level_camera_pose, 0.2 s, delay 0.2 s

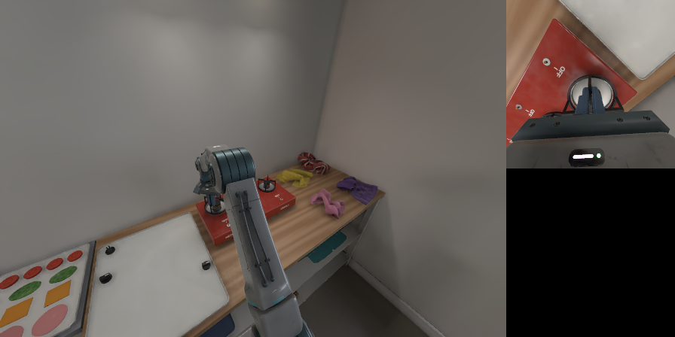R -202 574 625, 0 100 0, -98 0 20, 5. Base. Camera 711, 0 51 86, 100 0 0
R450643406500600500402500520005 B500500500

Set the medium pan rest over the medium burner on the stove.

R450646406500600501402500521000
